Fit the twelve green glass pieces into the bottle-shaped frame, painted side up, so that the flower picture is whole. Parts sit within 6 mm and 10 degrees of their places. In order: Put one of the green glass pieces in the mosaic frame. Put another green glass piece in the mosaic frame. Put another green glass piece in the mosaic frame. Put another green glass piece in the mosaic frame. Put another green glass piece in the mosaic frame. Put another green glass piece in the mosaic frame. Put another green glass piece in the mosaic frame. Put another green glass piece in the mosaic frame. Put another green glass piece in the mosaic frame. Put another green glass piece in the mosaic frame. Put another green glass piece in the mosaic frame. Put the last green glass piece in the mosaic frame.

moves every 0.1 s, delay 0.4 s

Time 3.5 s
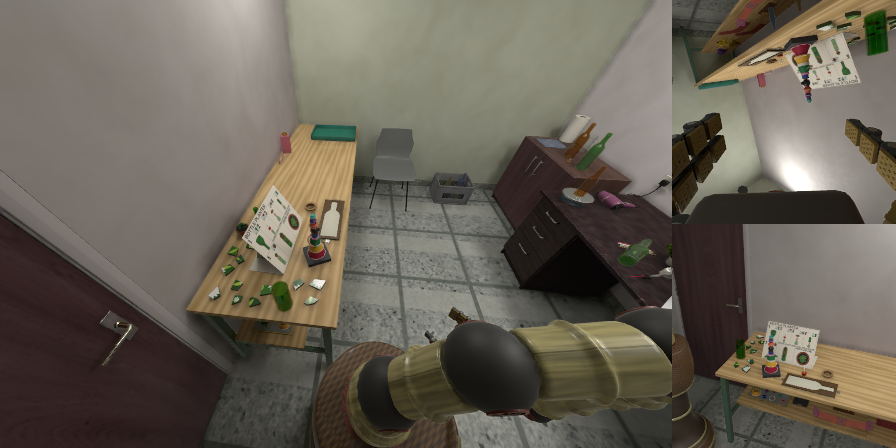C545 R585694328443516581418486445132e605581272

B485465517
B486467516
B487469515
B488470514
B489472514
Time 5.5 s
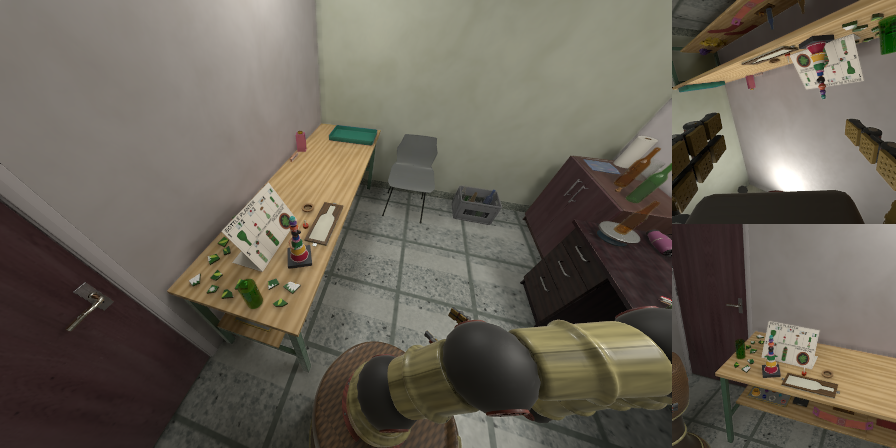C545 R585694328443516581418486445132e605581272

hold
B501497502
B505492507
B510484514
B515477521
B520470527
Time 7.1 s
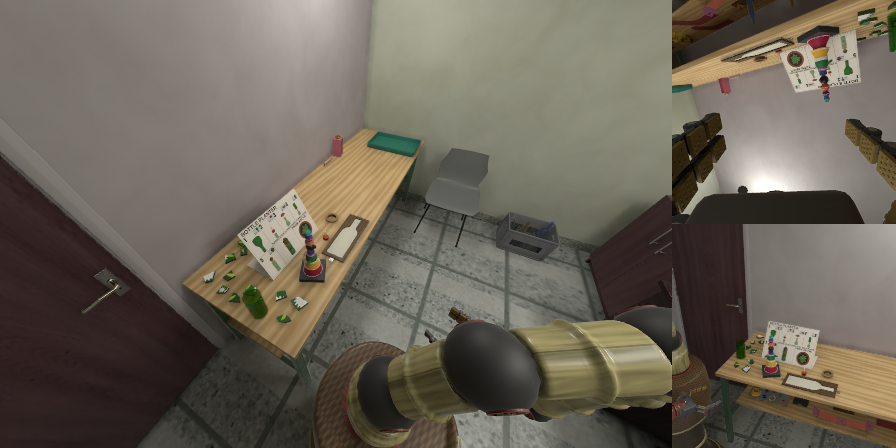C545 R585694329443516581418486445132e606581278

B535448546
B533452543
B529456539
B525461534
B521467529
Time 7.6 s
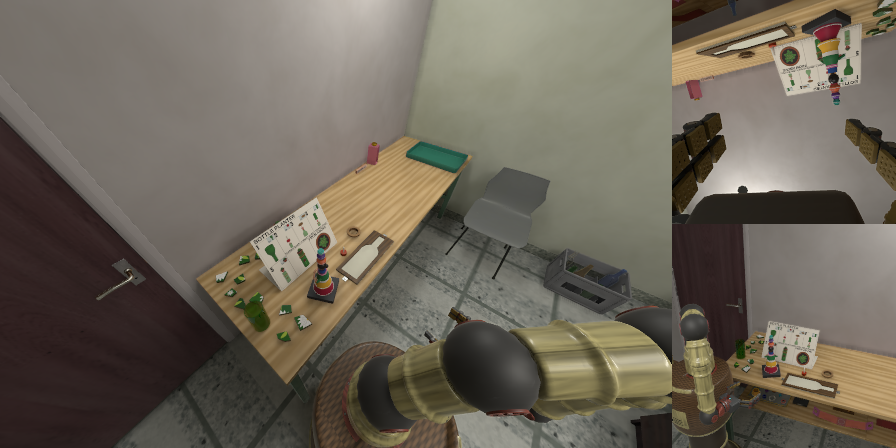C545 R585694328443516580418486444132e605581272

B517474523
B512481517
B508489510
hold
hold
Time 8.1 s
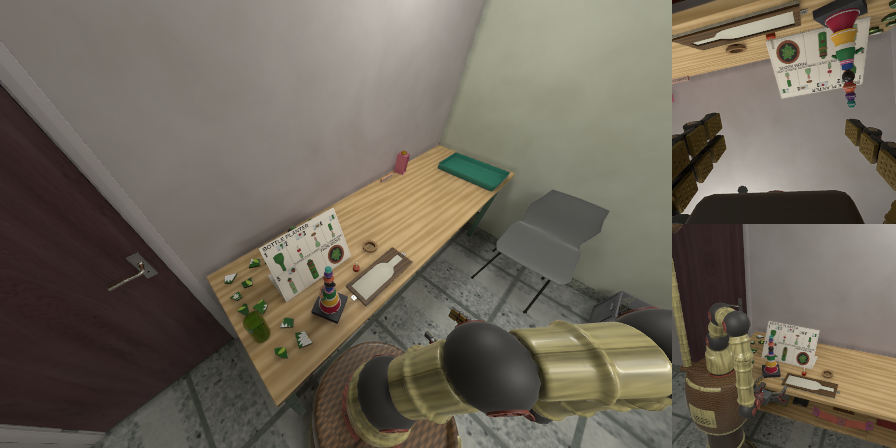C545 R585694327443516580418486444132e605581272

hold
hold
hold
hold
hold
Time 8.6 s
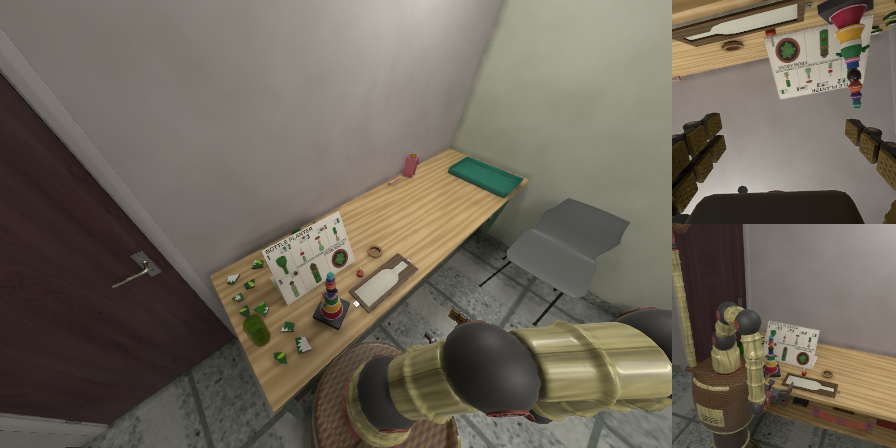C545 R585694328443516581418486444132e605581271

hold
hold
hold
R497496509497496500500
R495493518493492500460
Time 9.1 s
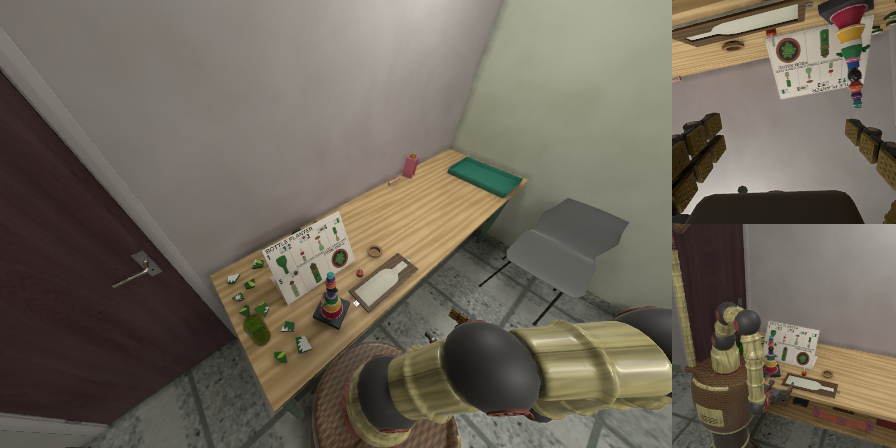C545 R585694328443516581418486445132e605581272

R492489530490487499460
R488485538487483498460
R484482545485481496500
R480480549485481494500
R477479550486481493460
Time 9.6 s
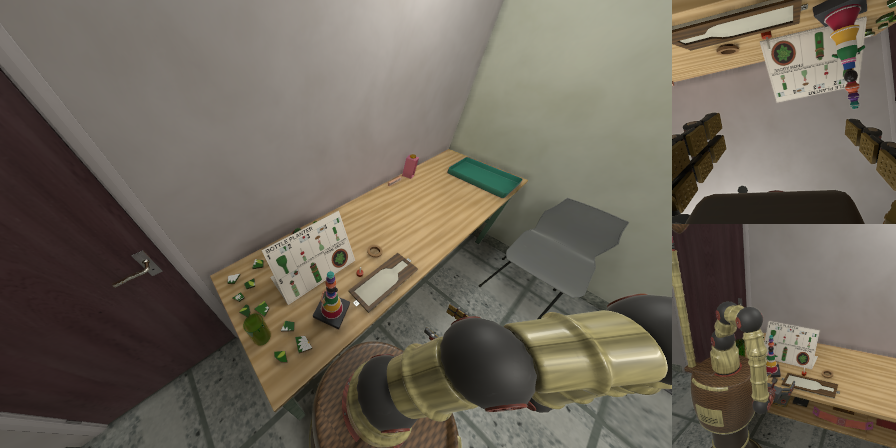C545 R584692334436521574423482439132e602576283

R474479549487482492460
R471479548488483491460
R468479547489484491465
R465480545491485491500
R463480544492486490500
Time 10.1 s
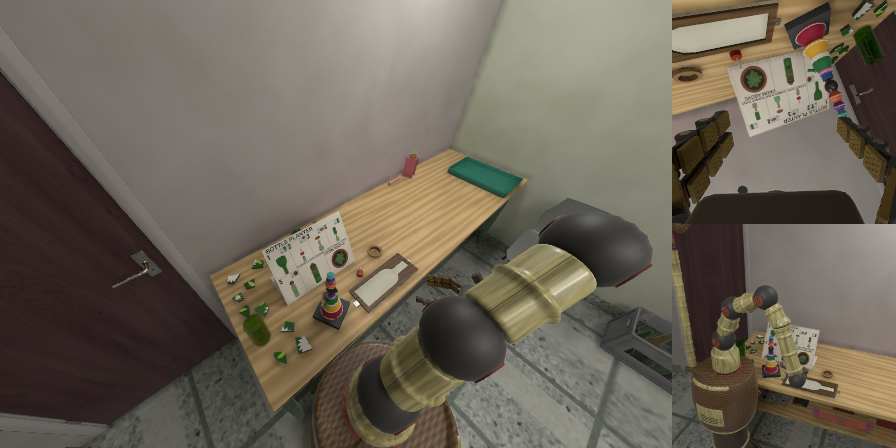C545 R576684356419542542444469423114e587564304

R461480542494487489500
R459480540495488490500
R456481537496488490500
R454482535497488490500
R452482533498489490500
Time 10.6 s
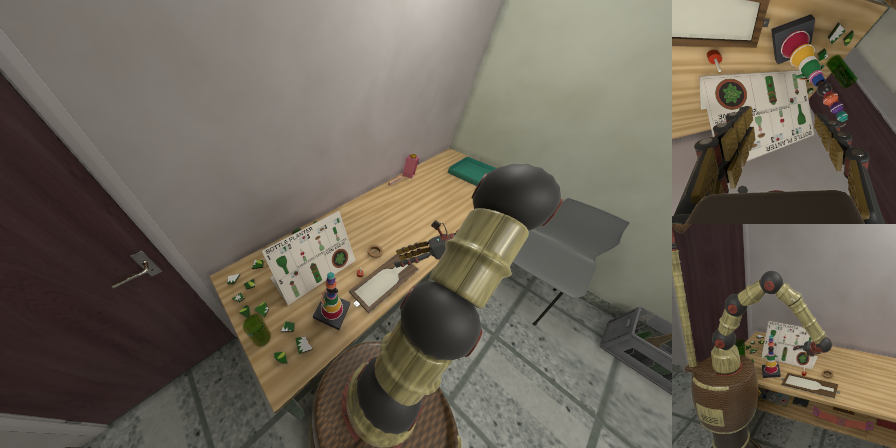C545 R556672384423564503464460416070e561555324

R450482531499490490500
R448483528500490491500
R447485525500490491500
R445486523501491491500
R444487521502491492500
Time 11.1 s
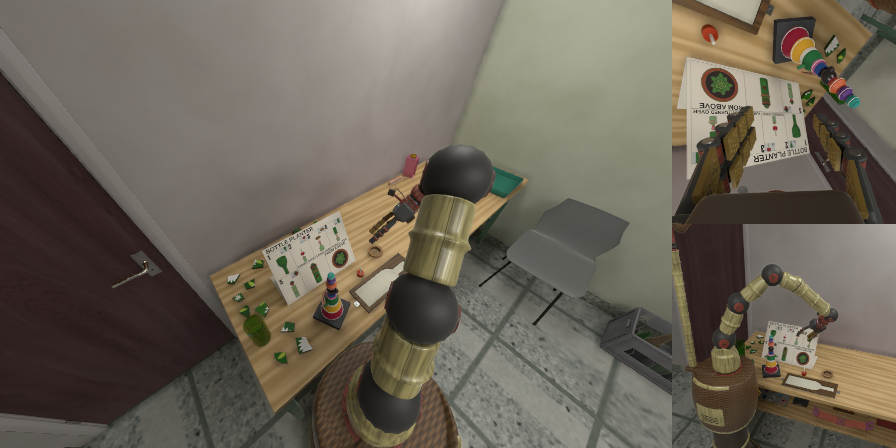C545 R531663405440577481475460412070e543555334

R442487518503492492500
R441489516503492492500
R440490513503492493500
R439492510504492493500
R439492507505492494500
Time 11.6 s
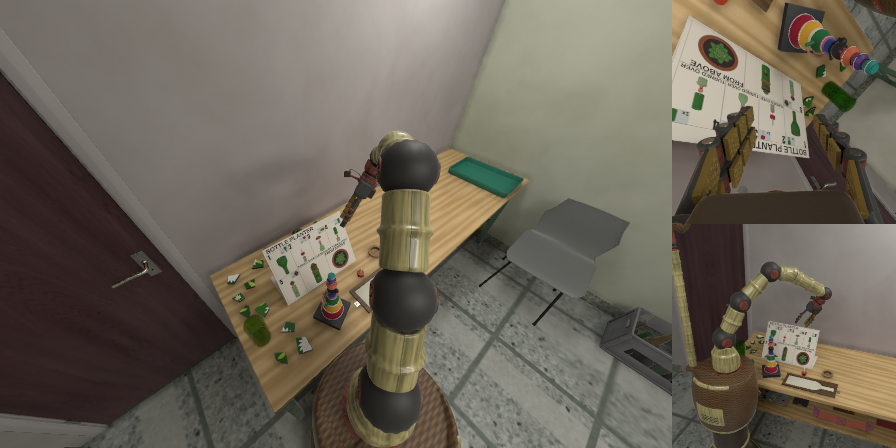C545 R504656417457586473484463408070e529556340

R438494504505493494500
R438496501505493495500
R438498499505493495500
R438500497505493495500
R438502495505493496500
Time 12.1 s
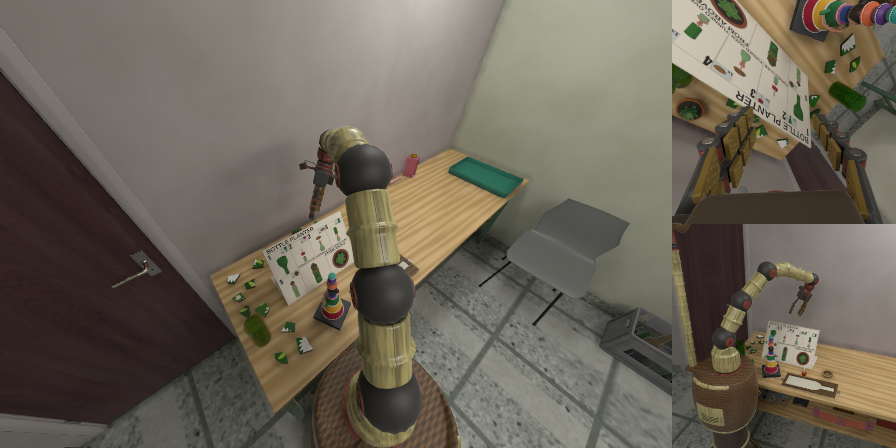C545 R468652425477593473495471404070e506562345

R438505491506494497500
R439508488506494497500
R440510486506494497500
R441513485506494498500
R443518483506494498500
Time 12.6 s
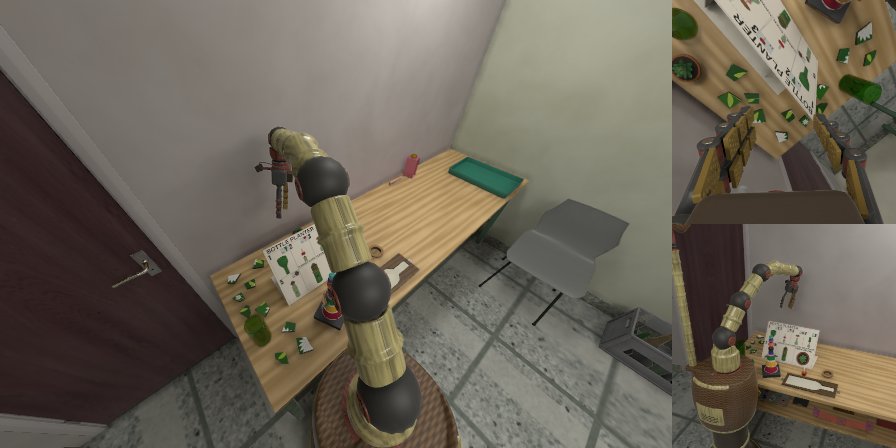C545 R434652425490597479506480402070e486570346

R446522481506494499500
R449527480505495499500
R452531480505495499500
R457538480505495500500
R463543481504496500500
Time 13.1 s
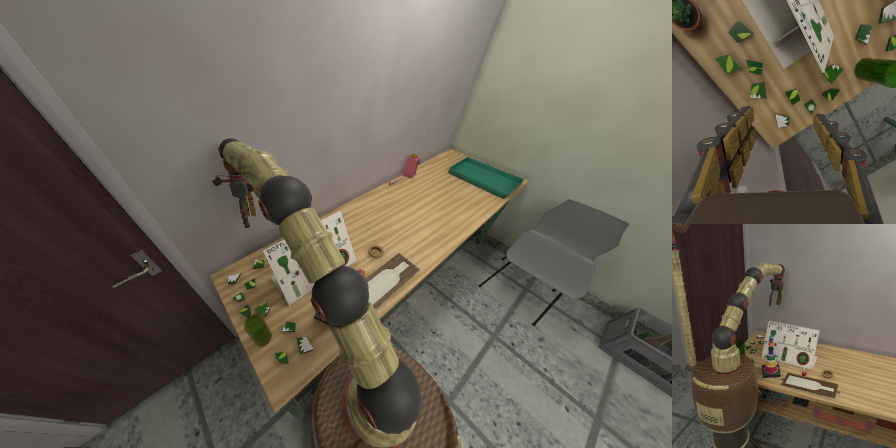C545 R402660418498599489516490402070e467581342

R471547484503497501500
R478548488503498501500
R488543492
R495537495501499501500
R499526497
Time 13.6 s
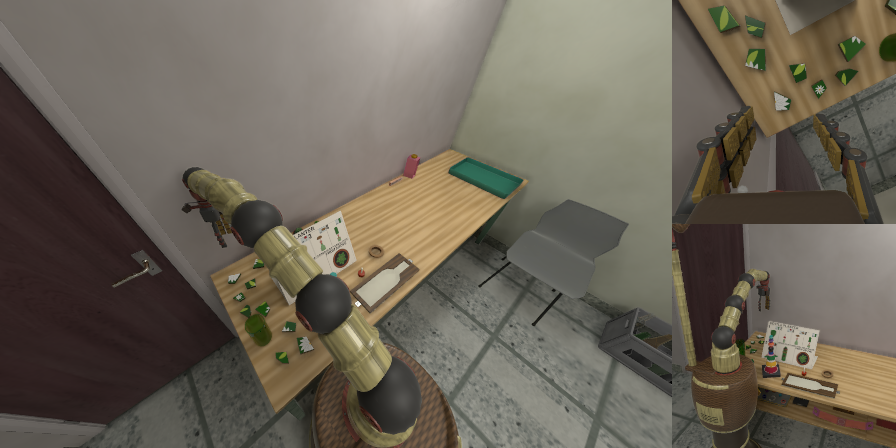C545 R377681408501600497524497403070e452595339

R502518498
R502507499
R503501499
R502498500
hold
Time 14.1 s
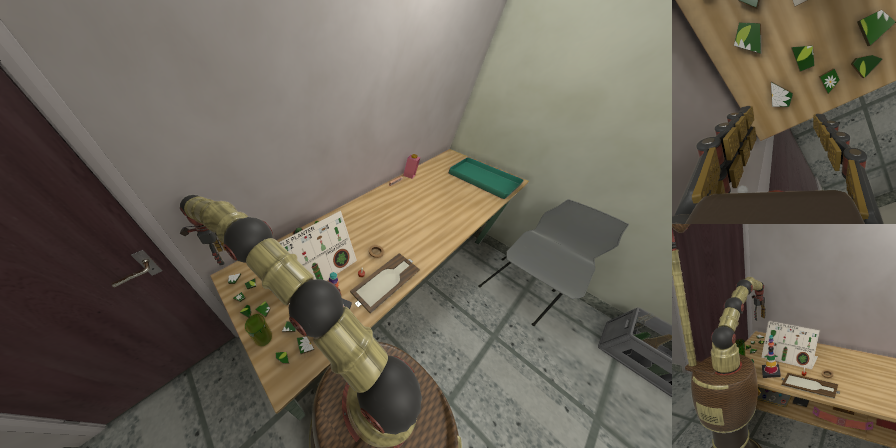C545 R370702404500600499527499404070e448603338

hold
R502502500
R502508499e496520502
R502515499e496526502
R502518499e496529503
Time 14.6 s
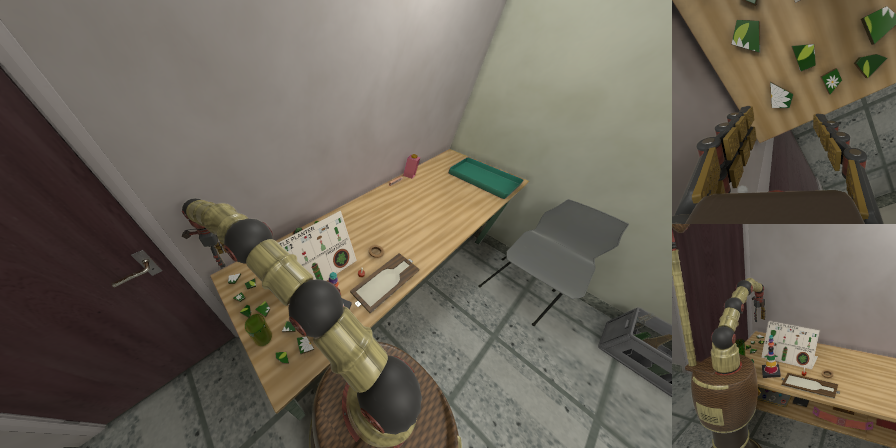C545 R370703405500600499527499404070e447604339

R502514500e497526502
R502512499e497525502
R503511499e497525502
R502512499e497526502
R502512500e497527502
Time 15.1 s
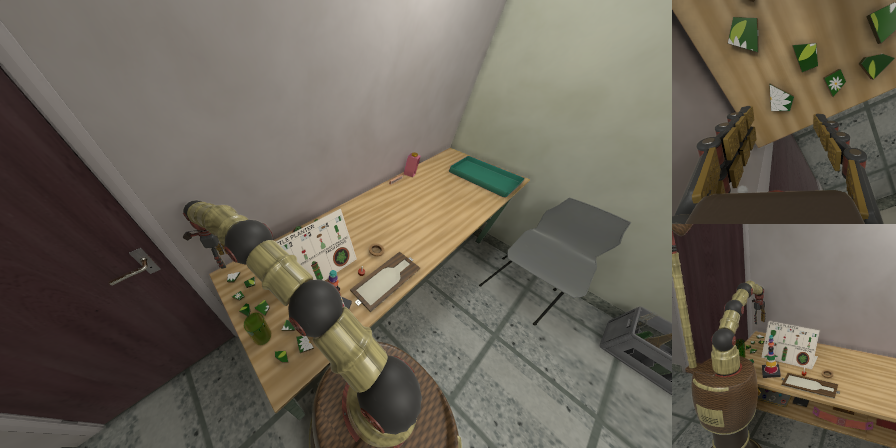C545 R370706405500600499527499404070e447606339

R502513500e497527502
R502512500e497526502
R502511499e497525502
R501512499e497526502
R502513499e496526502
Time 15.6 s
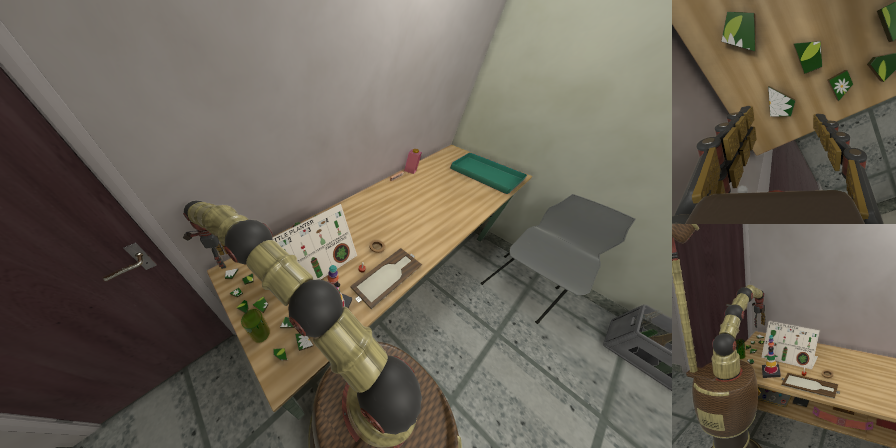C545 R370706405500600500527500404070e447606339

R502511500e497525502
R502511500e497525502
R502512499e497525502
R501512499e497525502
R501511499e497524502
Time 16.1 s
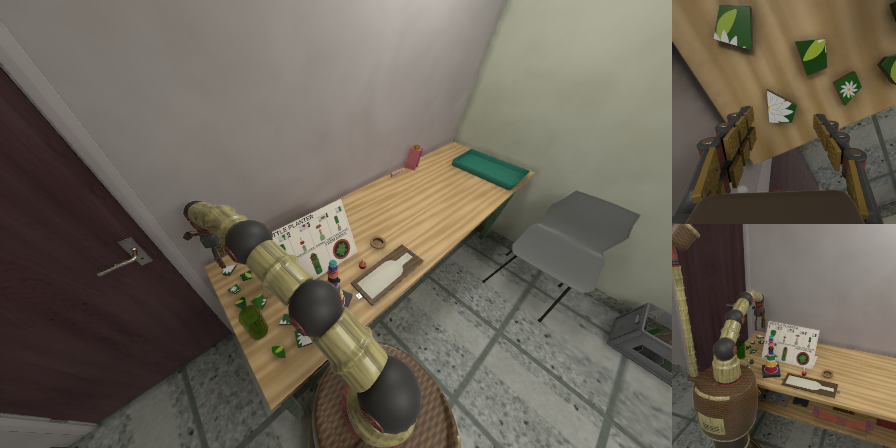C545 R370706405500600499527499404070e447605339

R502510499e497523502
R502507500e497522502
Re498519502
Re498515502
hold
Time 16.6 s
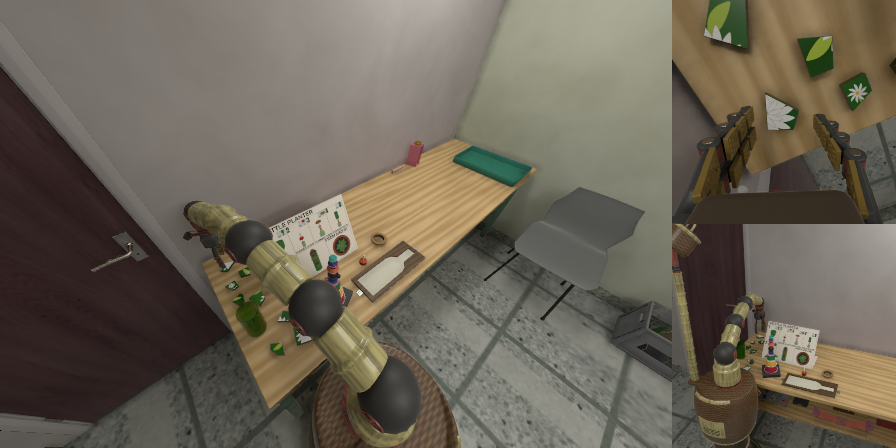C545 R370706405500600500527500404070e447606339

hold
hold
R501505500501500500492
R500512500501501500500
R499517500
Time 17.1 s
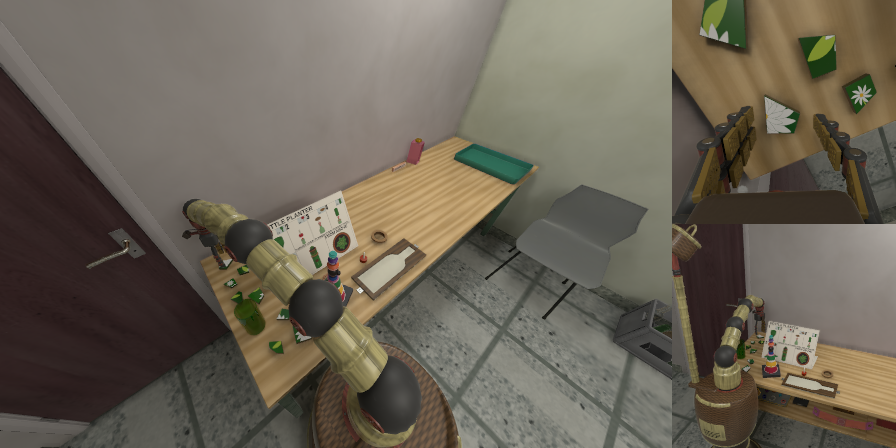C545 R370704405500600500526500404070e447604339

R500518500
R501514499
R502509499
R502504499
R502501499500500500484
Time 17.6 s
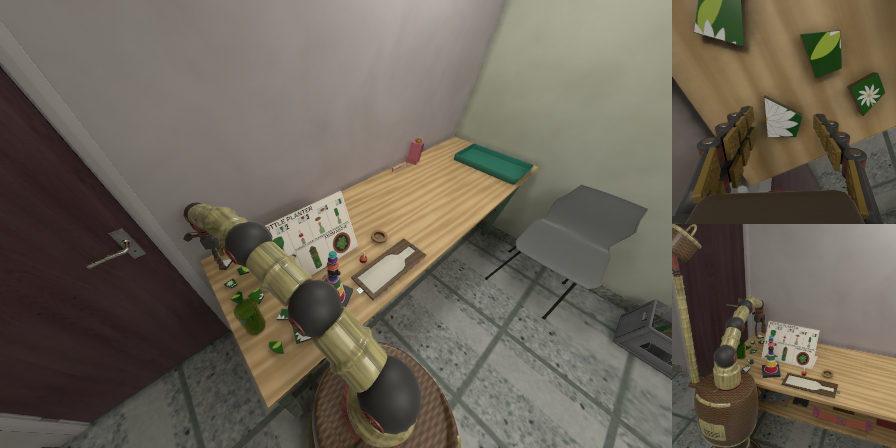C545 R369709405500600500526500403068e446608340

R502499499
hold
R502498499
hold
hold
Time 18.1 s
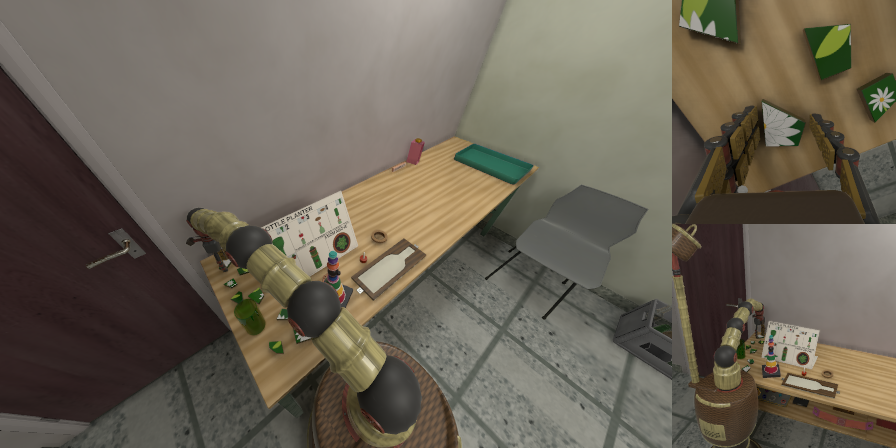C545 R369714405501600500526500403056e445611340

R502498499500500500495
hold
R502493499501500501500
R502484500502499502500
R501471500504496504500
R501460500508491509500
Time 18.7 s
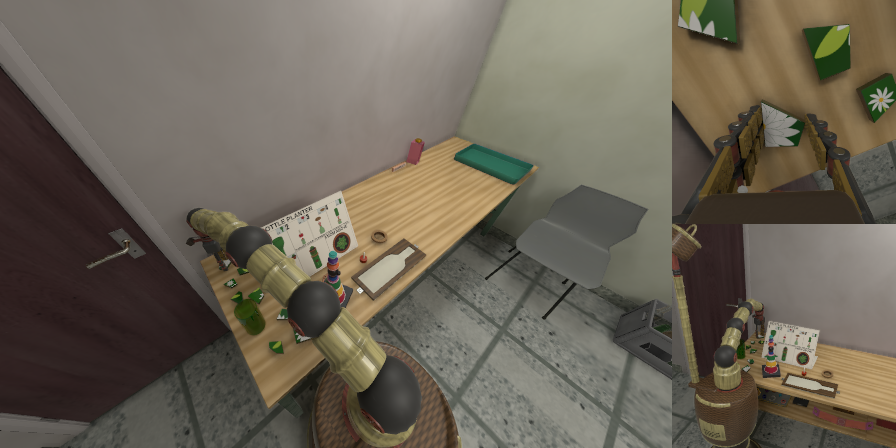C545 R370714405501600500526500403049e445611340

R500455501513487513500
R501454501516486515500
R501454501518486515500
R500450501520484514500
R500445501520482511500
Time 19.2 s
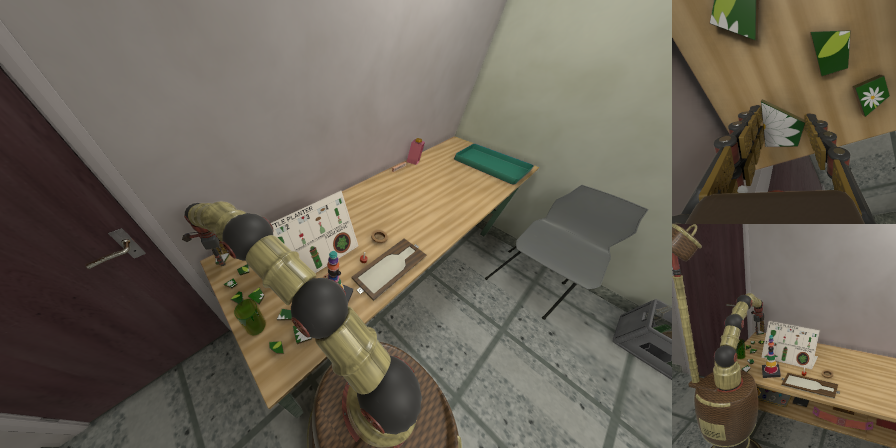C545 R370702405490599510534512407049e450597336

R501441501517480504500
R501440501513479497500
R502439501511479492500
R504440501510479490500
R509440500510479490500
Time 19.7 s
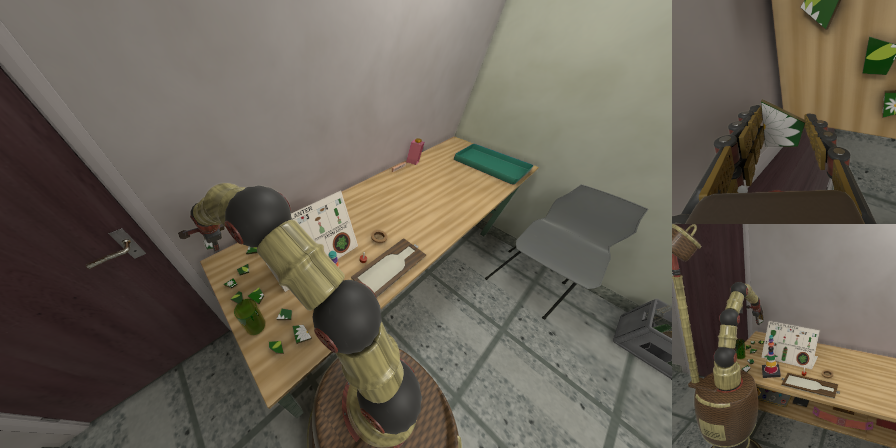C545 R369675406460585535552552433049e465568323

R517445499510478490500
R535462497510479489500
R552481496510480489500
R560493497510481488500
R561496497510481488500
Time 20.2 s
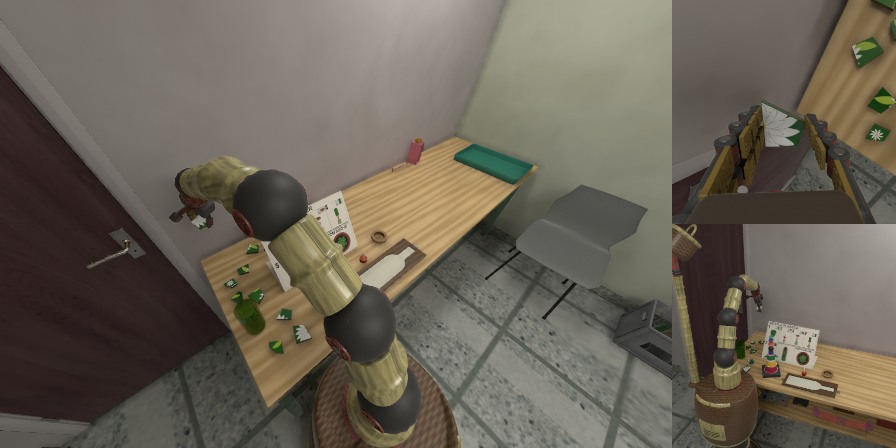C545 R373641406459584536583551477049e477554314

R561498496510480487500
R561498496510480486500
R560497496509481486500
R561499496509481486500
R561499496509480486500
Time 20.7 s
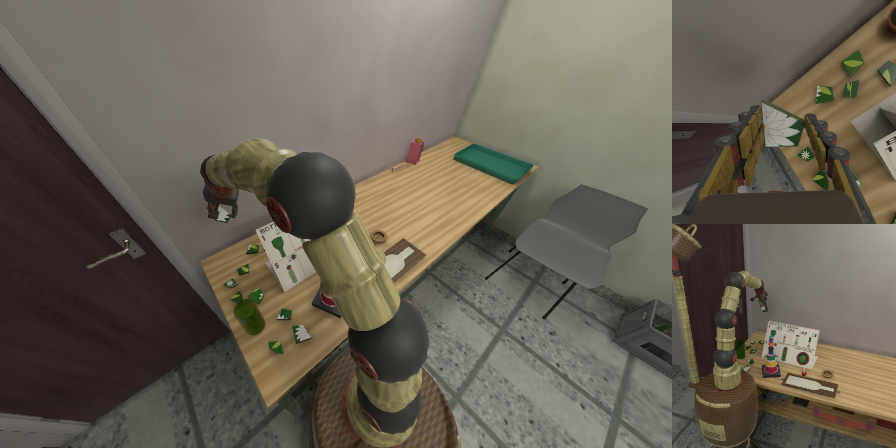C545 R402636404463585539593532519049e495543304

R561498496508481485500
R561498496508481485500
R561499496508481485500
R561499496507482485500
R561499497506483485500
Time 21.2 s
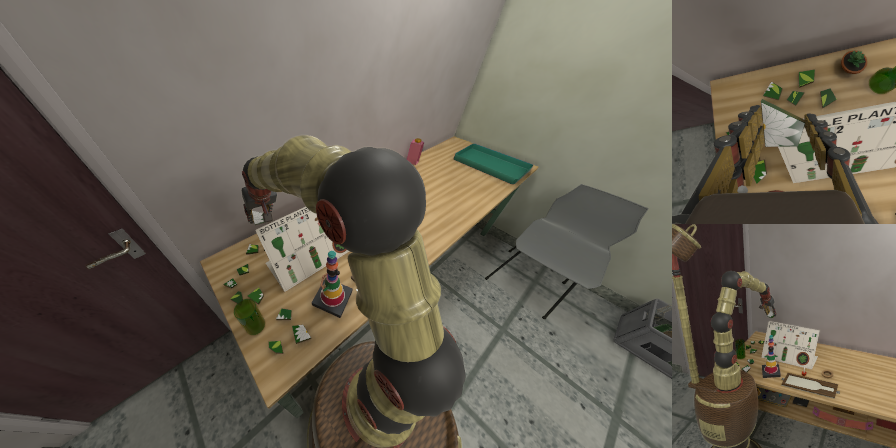C545 R434635401470586542583502556049e510537293

R561499497506483485500
R562499496506483484500
R562499496505484484500
R562499496504485484500
R562500496502485484500
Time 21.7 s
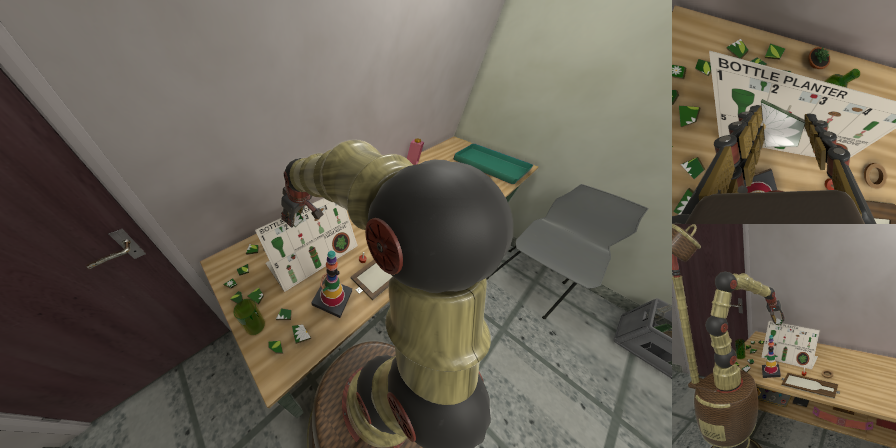C545 R467635399478587545555473579049e520535281

R562500496501486484500
R563500496500487484500
R563500495500487485500
R563501495499487485500
R560506496498487486500
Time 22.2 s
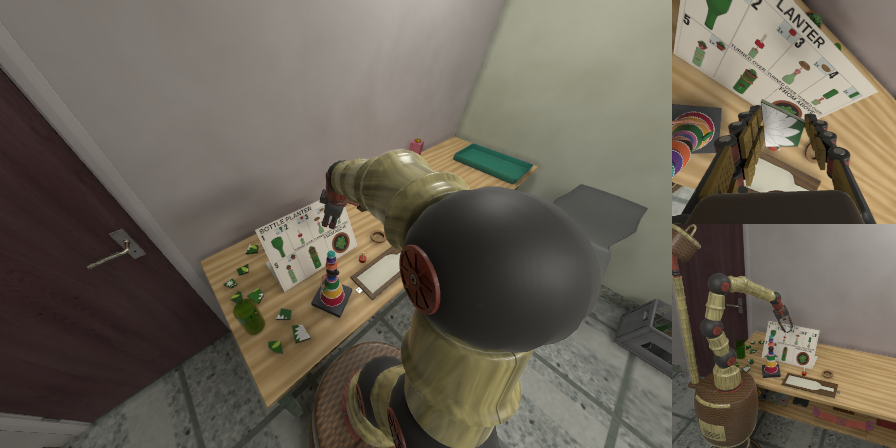C545 R500636397490588546519457588049e524534272

R549521496498486487500
R536538497497484487500
R520551497496481488500
R509556498494479489500
R504558498492478491500
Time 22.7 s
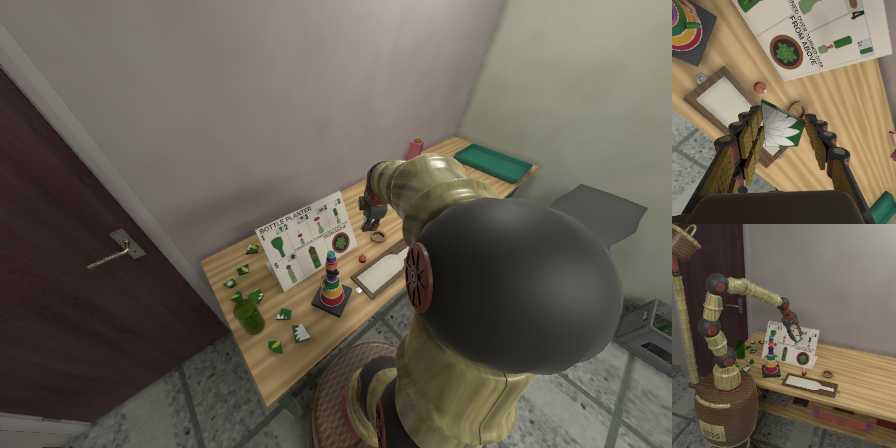C545 R531640395501590543484458589049e524534272

R502558497489478493500
R501557497484479496500
R500555497481480497500
R500552497482481499500
R500548496485483500500
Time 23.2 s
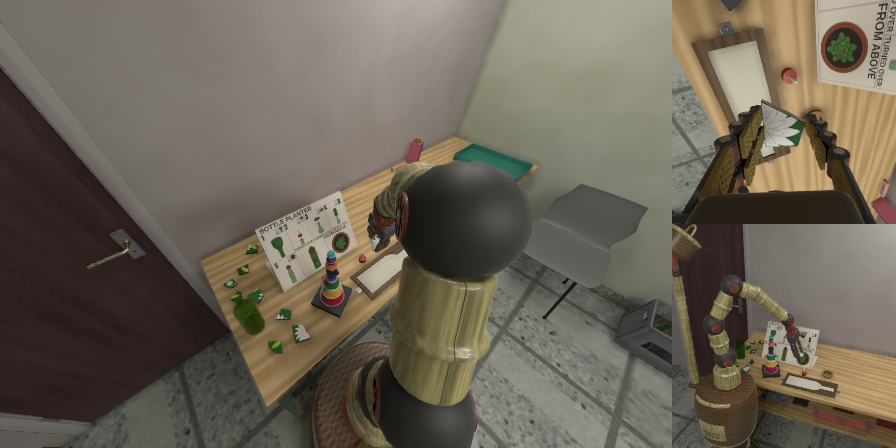C545 R537671394503595531443476579049e526539294

R500540496490488500500
R499531497495492500500
R499521498
R500514498500499500500
R500506499
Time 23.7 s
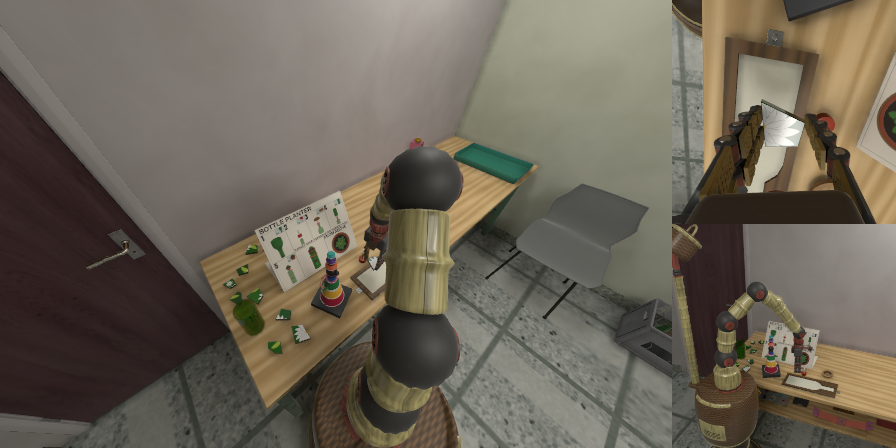C545 R537699393500600501420500560049e530552323

hold
hold
hold
hold
R500497498
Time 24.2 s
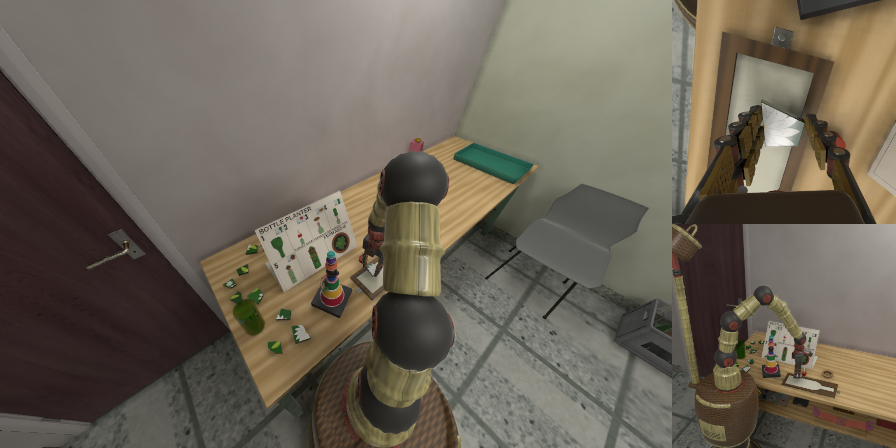C545 R537707393500600499418501557049e530556329

R500496498
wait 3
R501501499501500500500
R502504499
R503505498501500501500
R503504499
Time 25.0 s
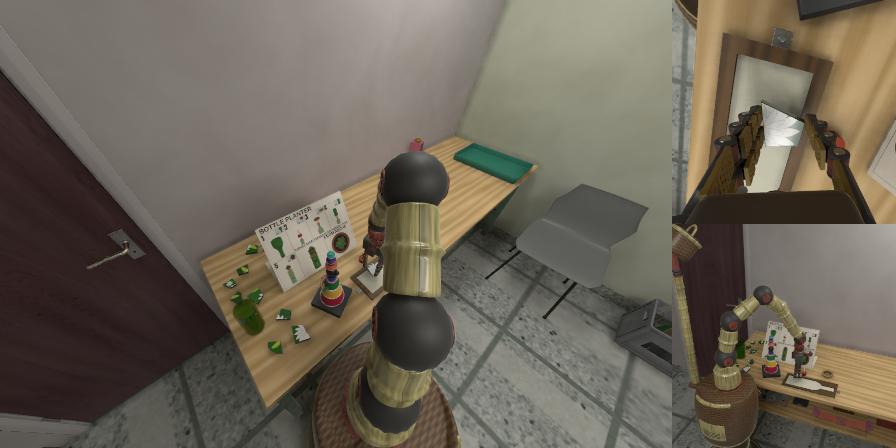C545 R537706393500600499418501557049e530556329

R502504499501500500500
R500503499
R499503498
R500502499
R500503499
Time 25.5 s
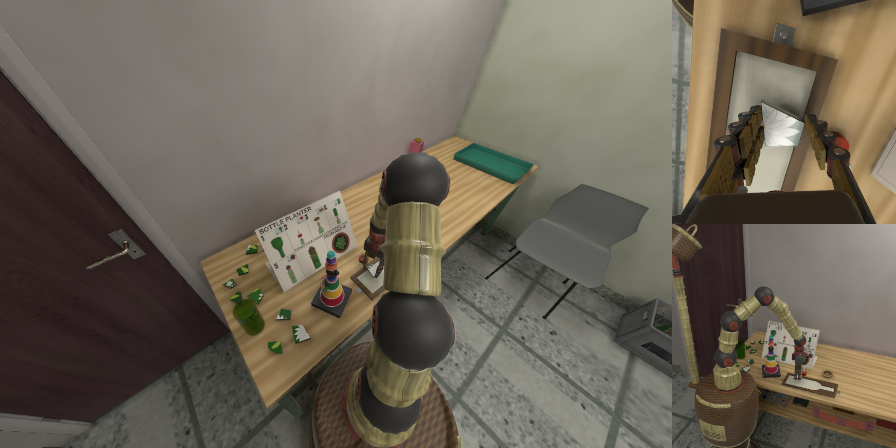C545 R538709393499600501418499557049e531557330

R500503499
R500502499
R500501499
hold
hold
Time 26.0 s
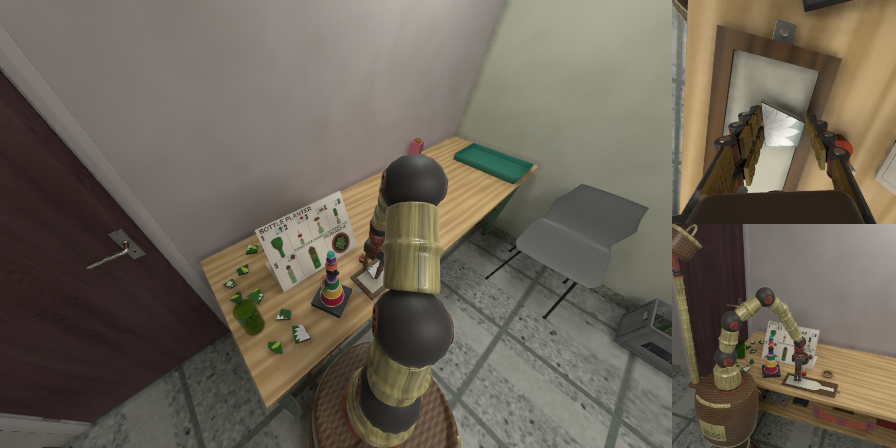C545 R538712393500600501418499557049e531559332

hold
R500498498500500500510
R500498498500500500508
hold
hold
hold
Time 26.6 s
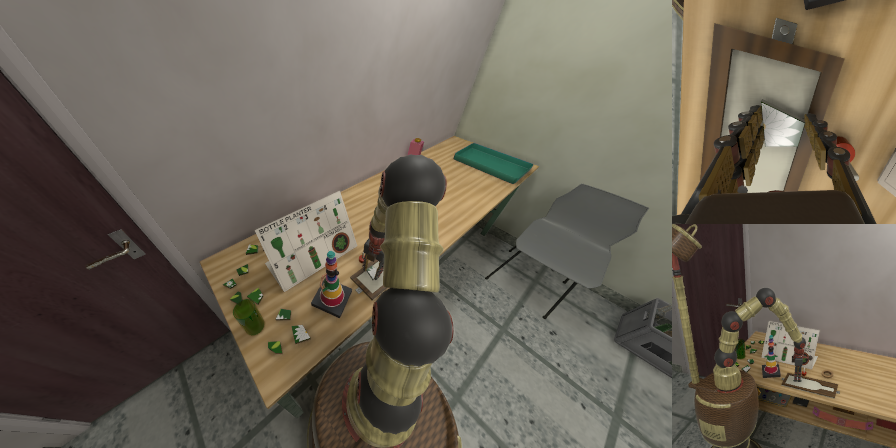C545 R538713393500600501418499557049e531559332

hold
R500494499501500500500
R500485499501501500500
R500472500503503499508
R500460500507505499500
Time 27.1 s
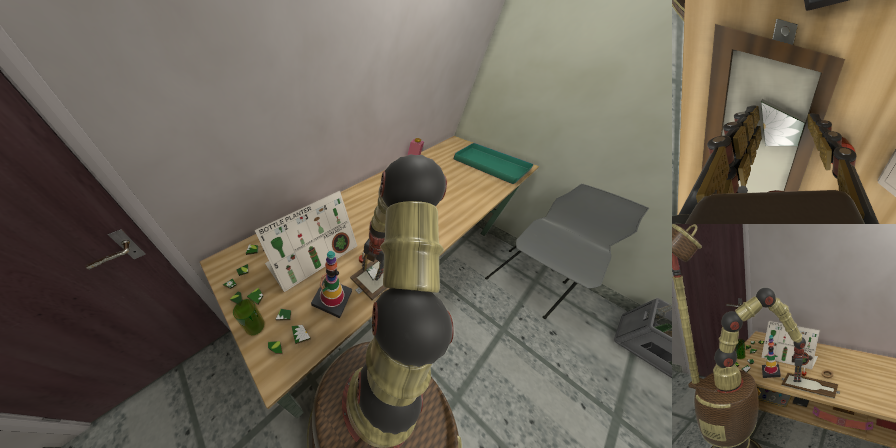C545 R538713393500600501418499557057e531559332

R500450500511508499500
R500443500516511499500
R500439501517512500500
R500438501514512502500
R500438501508512503500
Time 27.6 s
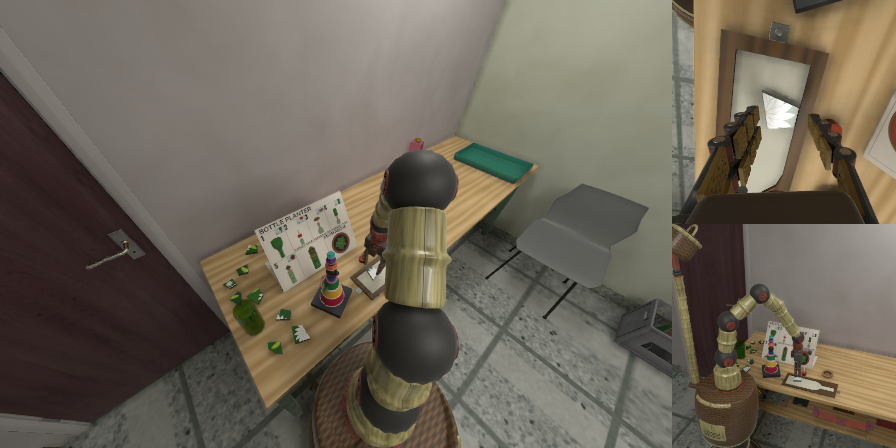C545 R538700393501600509421495561058e530553323

R500438501503513503500
R499438501501514504500
R499438500500514505500
R498437499499514505500
R496437499500514505500
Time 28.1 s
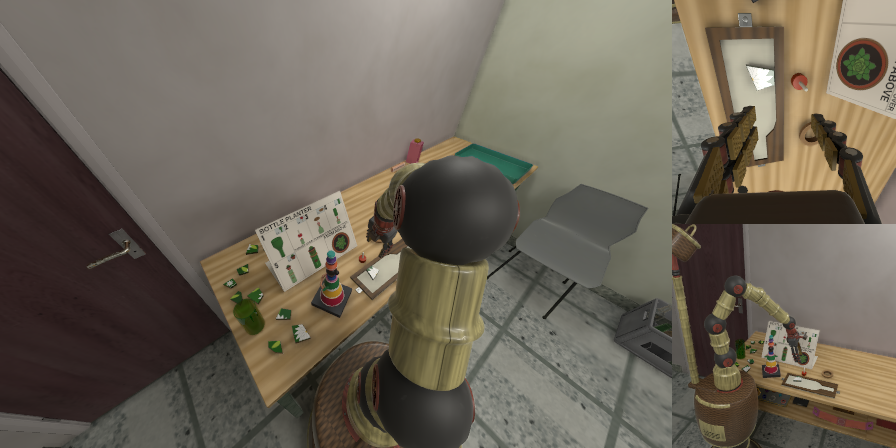C545 R538663394504595532440477576065e526537288

R487443498501512505500
R474454495501509505500
R459468492503506506500
R446484489504503506500
R439494487505502507500
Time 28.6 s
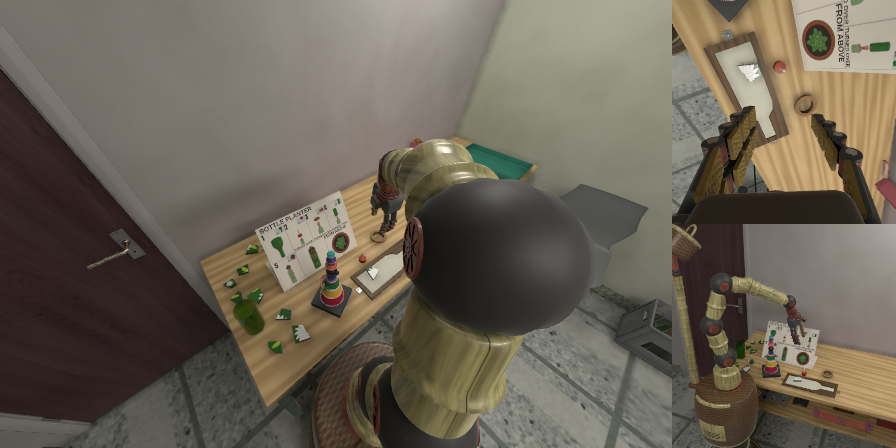C545 R535631394504594533464471588065e524533273

R438498486505501508500
R439499486504500509500
R439499487504500510500
R438500487503500510500
R438500487501500510500
